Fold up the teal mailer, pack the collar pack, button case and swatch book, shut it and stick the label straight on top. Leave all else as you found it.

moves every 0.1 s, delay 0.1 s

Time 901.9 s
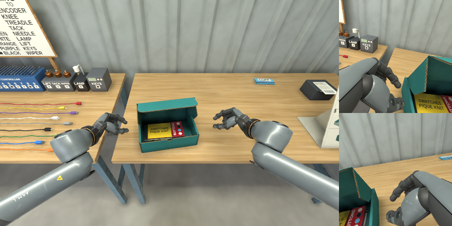C546 R548621356435572524533498595009t517528624i525564625m506544575r487540566e622580247 L453621350562572530542502409009t517472623i525436625m506456575r487460567e380586240 E500546

R510491513496491490500 L488492513495508510500e490461524
R505496506498496495500 L494496506e496480511
L499498500499501501500e499496502
Le500501500
R500499499
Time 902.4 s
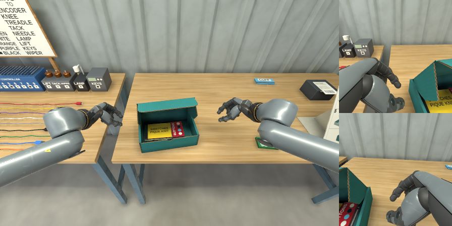C546 R552618361444582512521500598009t517528624i525564625m506544575r487540566e624566256 L448618355554582518531500405009t517472623i525436625m506456575r487460567e375571250 E500546

L500500501
Rt500499500i500502500m500500501
Rt500490502i501512502m500501512r500499505
Rt500476502i502523502m500511532r500502526
Rt500467500i503534499m500540545r498529550
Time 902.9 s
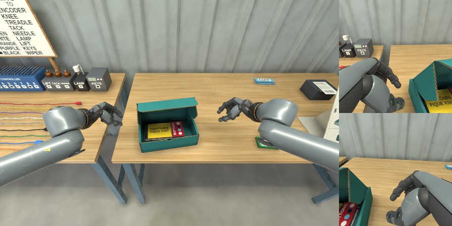C546 R552618361444582512521500598014t517526624i525568626m506543578r487540568e624566256 L448618355555582517531500405009t517472623i525436625m506456575r487460567e375571250 E500546

Rt501471497i503526497m500559535r496557547
Rt500481496i502517496m500550515r496556526
Rm500525502r497535505
Rt500496499m500509499r498518498
hold
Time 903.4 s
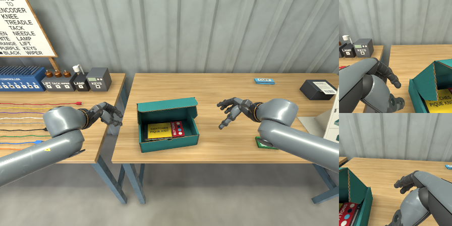C546 R552618361444582512521500598096t517489622i529605624m506604625r483597623e624566256 L448618355555582518531500405009t517472623i525436625m506456575r487460567e375571250 E500546

hold
hold
R494490501502496494500t500505501i499491501m500495500r500495500 L499500503500507504500t500506500i500494500
R488480501504491487500 L497500507501514508500t500512500i501488500
R486476501505489485500t500505501m500495500r500495500 L496499510501516509500t500517500i501484500
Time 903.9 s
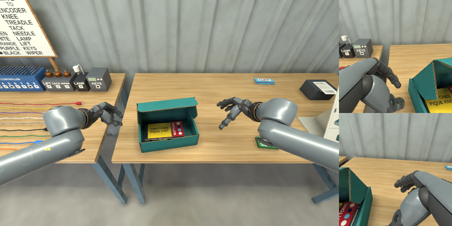C546 R551616361446583512518498598096t517488622i529603624m506605624r482605621e624566257 L448618355553583515527501404011t517473624i525434625m506456575r487460567e375569252 E500546

R486477501506489485500t500505501i500499500m500495500r500495500 L496500509500516510500t500518500i501483500
R486477501506490485500t500508502i500498501m500499501 L497499508500516510500t500518500i501483500
R486476500505490486500t500503500i500501500m500498500r500499500 L498499508501517510500t500517500i501483500
R486476500505489486500i500501500m500498500r500499500 L497500508501517510500t501515500i502485500
R486477500506489485500 L497500508500516509500t500513498i501490499
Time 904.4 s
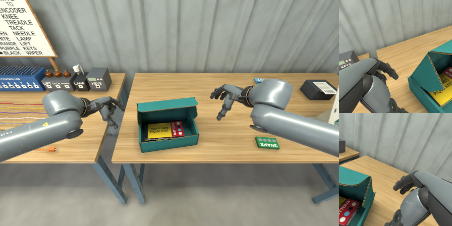C546 R545604362469594513496485599084t517498624i528596625m506600625r483598621e623560264 L446619360540592502495504400052t517500624i528407625m506456575r487460567e375561260 E500546

R486478501506490485500 L498500508500516509500i501493498
R484479500505490486500 L498499508501516510500i500496499
R475483498504492489500e490499521 L498500508501517510500
R466487496503496493500e485504527 L497500508501517510500
R456493495 L497500508501516510500
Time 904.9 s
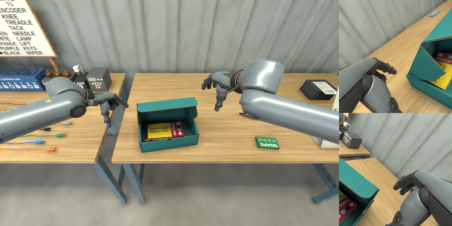C546 R536593362491598519473479594085t517496623i528598625m506598625r483597621e619558274 L444619364522597493464501407071t517512622i529394623m506456575r487460567e378559268 E500546

R448498494500501499500 L497500508500516510500
R445499493500503500500 L498500508500517510500
R445500492500503500500 L499501507501517510500
R446500492500502500500e459509534 L499501507501516510500
R450500492500502500500e459504530 L500501507501516510500
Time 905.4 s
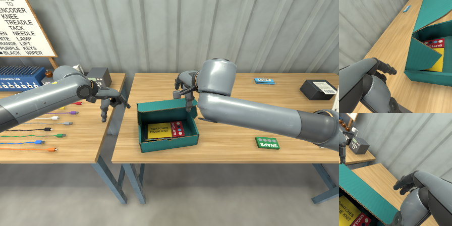C546 R509591358495598520475479595085t517496623i528598625m506598625r483597621e602566293 L443619368501599490437493423071t517512622i529395624m506456575r487460567e383559276 E500546

R469500495 L501501506501516510500
R490500498 L501502506500516509500
L502503510500515509500
L506505515501513508500
L515513525501507505500
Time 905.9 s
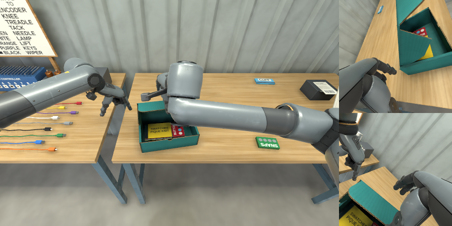C546 R495591356495598520477479595085t517496623i528598625m506598625r483597621e590567301 L442621372481598494419481445071t517512622i529395624m506456575r487460567e389560285 E500546

L524521533500502502500e535511530
L533523527e535511526
L538521515e530511520
L538519504
L533516498
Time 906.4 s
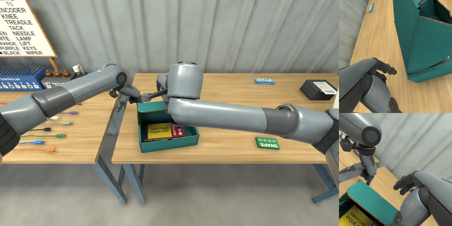C546 R495591356495598520476480595085t517496623i528598625m506598625r483597621e590567301 L455631384476597495416476451071t516512622i529395624m506456575r487460567e405566298 E500546

R499499499 L522513493
L512511490
L505507493
hold
hold
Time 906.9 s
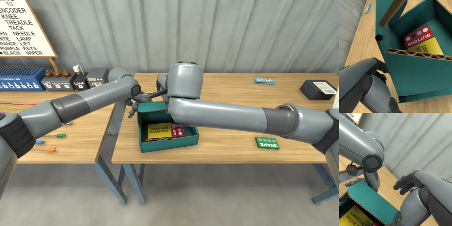C546 R495591356495598520476479595085t517496623i528598625m506598625r483597621e591567301 L466637382476597496417477450071t517512622i529395624m506456575r487460567e409570300 E500546

hold
hold
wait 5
R500505502492500498500
R499509504484500496500
R498511506482500496500 L500500500
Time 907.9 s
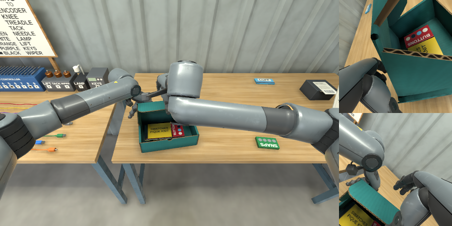C546 R495592356496599515476484596085t517496623i528598625m506597625r483597621e589567302 L466637382476597496417477450071t517512622i529395624m506456575r487460567e409570300 E500546

R498511506482500496500
R499511505481500495500
R500511503483500496500
R500513497
R501513490501500500500
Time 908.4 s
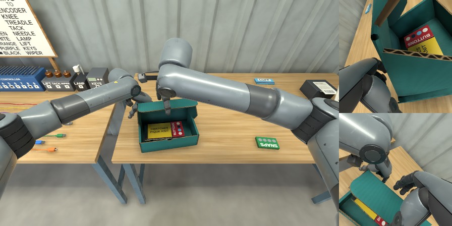C546 R495599357505598479476521595085t517496623i528598625m506597625r483597621e581565307 L466637382476597496417477450071t517512622i529395624m506456575r487460567e409570300 E500546

R504515485508500501500i500499500
R504516482512501503500
R504516482513501503500
R503518483512500503500
R502519484512500503500
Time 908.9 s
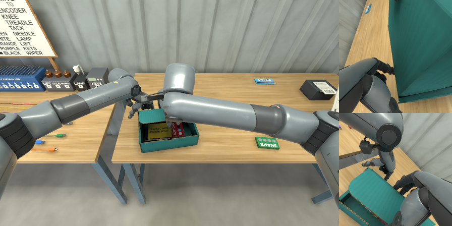C546 R496607350501600497477503597085t517496623i528598624m506598625r483597621e589572300 L466637382476597496417477450071t517512622i529395624m506456575r487460567e409570300 E500546

R503519486512500503500
R502518491510500502500i500498501e510510489
R500516498508500502500
R499515503511500503500
R499516506515500504500
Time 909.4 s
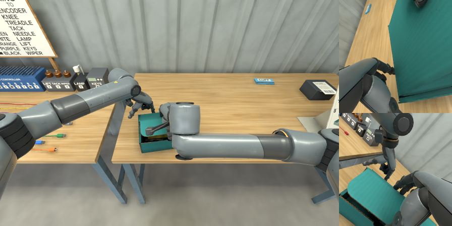C546 R497615346497599515477484596085t517496623i528598625m506598625r483597621e593577296 L466637382476597496417477450071t517512622i529395624m506456575r487460567e409570300 E500546

R499517511514499503500i500498500
R498517517508499501500
R497515523496500499500
R496512527486501497500t500504502m500499500
R496512528480501495500t500506502i499494501e481485521
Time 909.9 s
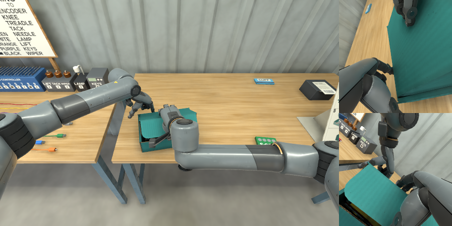C546 R495622353493595531477469592092t517492622i529600624m506600624r483597621e593583293 L466637382476597496417477450071t517512622i529394624m506456575r487460567e409570300 E500546

R496512526480500495500t500510503m500496501r500499500e480483521
R498509516486500497500t500513503m500497501
R500508506t500514503i499492502m500496501r500498500
Rt500510502r500497501
hold
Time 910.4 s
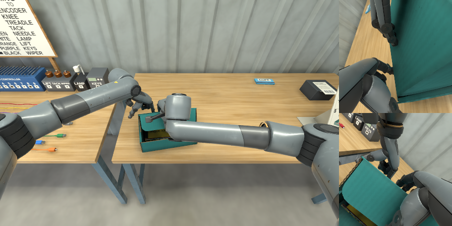C546 R494624362498600509476490597091t517493623i529600624m506600624r483598621e586577300 L466637382476597496417477450071t516512622i529394624m506456575r487460567e409570300 E500546

Li500501500
hold
hold
Li500499500
hold
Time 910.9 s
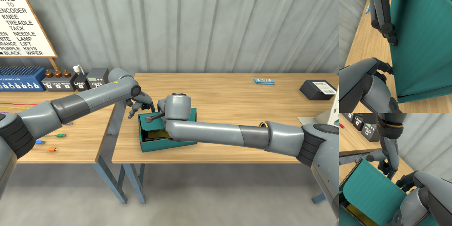C546 R494624362498600510476490597088t517495624i528600624m506600624r483597621e586577300 L466637382476597496417477450070t517512622i529396624m506456575r487460567e409570300 E500546

Li500499500
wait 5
Rt500505501i500493502m500497501r500499500 Li500501500
hold
hold
hold
hold
Ri500493501
Ri500493501 Li500499499
Rm500497500
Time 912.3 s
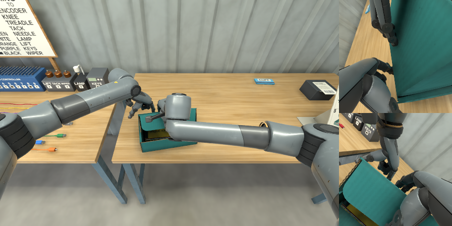C546 R494624362497600509476490597088t517495624i528599624m506599625r483596621e586577300 L466637382476597496417477450070t516512622i529396624m506456575r487460567e409570300 E500546

Li500500499
Li500502501
Li499504502
Li499505502
Li499507502
hold
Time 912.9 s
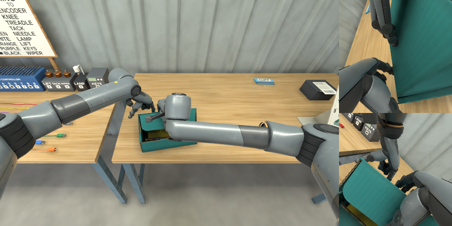C546 R494624362497600509476490597088t517495624i528599624m506599624r483596621e586577300 L467637382476597496417477450069t516512622i529398624m506456575r487460567e409570300 E500546

Li499505501
Li499505501
hold
Li500504501
Li500504501
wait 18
Li500502500
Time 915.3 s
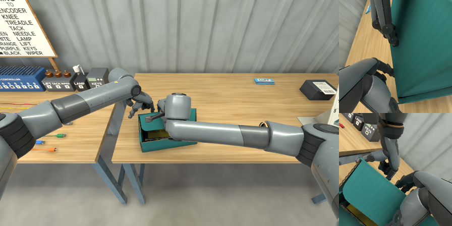C546 R494624362497600509476490597088t517495624i528599624m506599624r483596621e586577300 L467637382476597496417477450066t516513622i528404626m506456575r487460567e409570300 E500546

hold
hold
Li500502501
Li500503501
Li500503501
hold
hold
Li500502500
hold
Li500501500
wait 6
Li500502501
hold
hold
Li500503500
Li500502500
Li500501500
hold
hold
hold
hold
hold
Li500501500
hold
hold
hold
hold
Li500501500
hold
Li500502501
hold
hold
hold
hold
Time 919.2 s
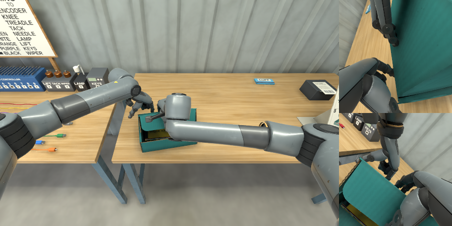C546 R494624362497600509476490597088t517495624i528599624m506599624r483596621e586577300 L466637382476597496417477450067t516513622i528403626m506456575r487460567e409570300 E500546

Li500502500
Li500501500
R501508499
R502512498498499499500
R502515494497499499500
R503515491494499498500i501495501
R503512491493500498500i501496501
Rt499505501i501495501m500497501
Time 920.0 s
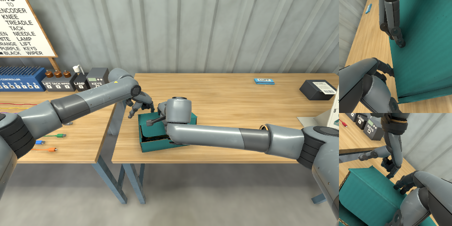C546 R494628360498600507475492596086t517496624i528598625m506599624r483596621e587579299 L466637382476597496417477450067t516513622i528403626m506456575r487460567e409570300 E500546

Rt500507501m500496501
Rt500508501
Rt500509501i499492501 Li500501500
R501506499t500510502m500495501 Li500501500
Rt500510502i499491502m500494501r500499500 Li500500499
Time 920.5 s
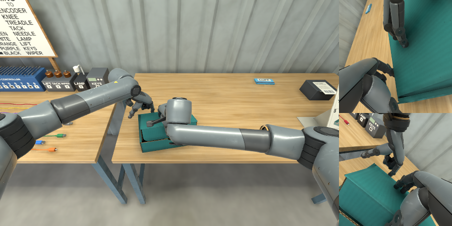C546 R495628359498600506475494597087t517497624i528600624m506602624r483596621e587579299 L466637382476597496417477450067t516513622i528403626m506456575r487460567e409570300 E500546

Rt500511501i499490502 Li500499500
Rt501512501 Li500500501
Rt501513501i499489502m500493501r500499500 Li500502501
Rt501512501i499488502r500498500 Li500503500
Rt500513501m500492501 Li500502500
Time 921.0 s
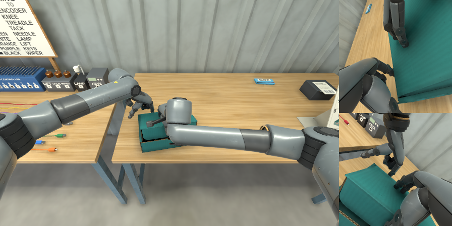C546 R494628359498600506475494597083t517501625i528600624m506602624r483595621e587579299 L466637382476597496417477450067t516513622i528403626m506456575r487460567e409570300 E500546

Rt500513501i499487502r500498500
Rt501512501i499488502
Rt501511501r500498500
Rt501509501i499489502
Rm500493501
Rr500498500
hold
hold
Li500501500
Rt501511501i499488502r500497500
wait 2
Li500501500
hold
Li500501500
Li500502501
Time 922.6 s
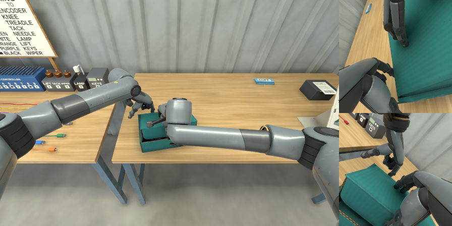C546 R495628359498600506475494597082t517502625i528599624m506602624r483593621e587579299 L466637382476597496417477450066t516513622i528404626m506456575r487460567e409570300 E500546

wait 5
Li500501500
hold
hold
Li500500499
Li500500499
Li500499500
Li500500501
Li500501501
Li500503501
hold
Li500502500
